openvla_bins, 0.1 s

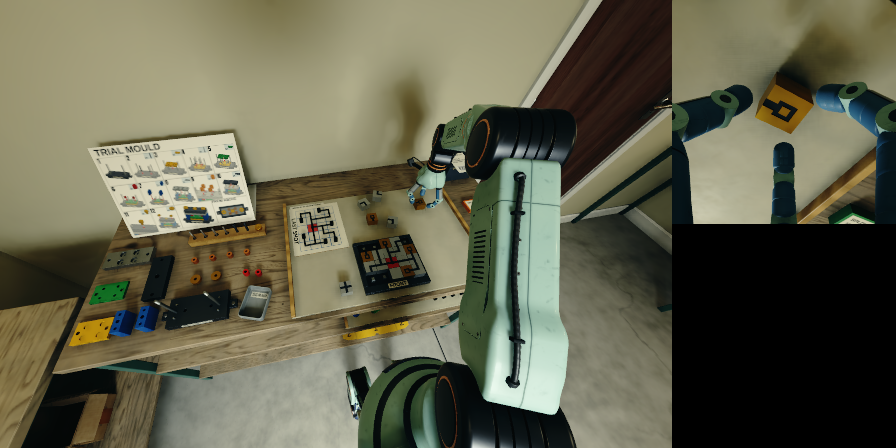R 317 -92 854, -1 60 80, 98 -14 11, 53, tips 0 -34 147, 30 17 147, -30 17 147. Base. Camera 682, 0 -59 -80

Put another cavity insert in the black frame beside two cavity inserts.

128 130 131 128 128 128 53 128 129 128 128 128 128 129 128 128 128 128 128
